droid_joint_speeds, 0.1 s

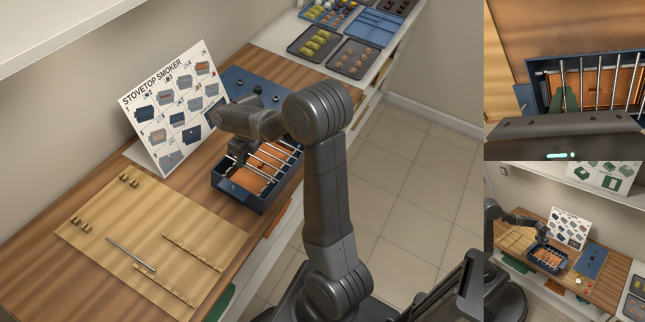R joints 22 34 88 0 58 -21, 477 -240 104, 1 0 -100, -3 -100 0, 7. Torso joints 396. Base. Camera 95 477 1036, 31 -58 -75, -84 -54 7

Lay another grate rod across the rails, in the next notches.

[0.00, 0.15, 0.08, 0.00, -0.23, 0.00, 1.00, 0.000, 0.000, 0.000, 0.00]
